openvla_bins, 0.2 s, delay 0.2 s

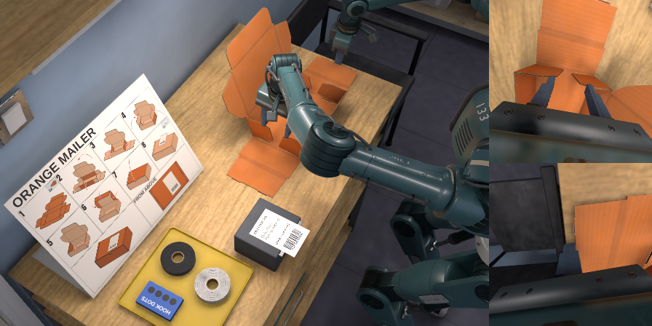R 284 -310 1625, -6 59 81, -37 74 -56, 0. L 82 -93 1381, -5 58 81, -86 -44 27, 56. Base. Camera 1143, 0 -59 -81

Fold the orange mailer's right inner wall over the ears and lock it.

127 126 120 111 127 151 0 128 128 128 128 128 128 133 128 128 128
